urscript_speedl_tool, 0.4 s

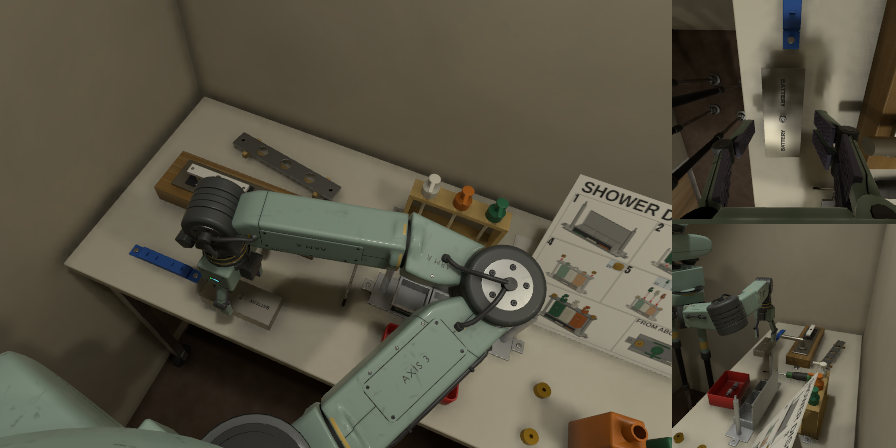R -121 723 303, 0 100 0, 37 0 93, 73. Base. Camera 797, 6 85 52, 100 -7 0

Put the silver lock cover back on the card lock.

speedl(in_tool([0.001, -0.004, 0.067, 0.00, 0.00, 0.00]), a=5)
rq_move(99)
set_base([0.000, 0.000, 0.000])
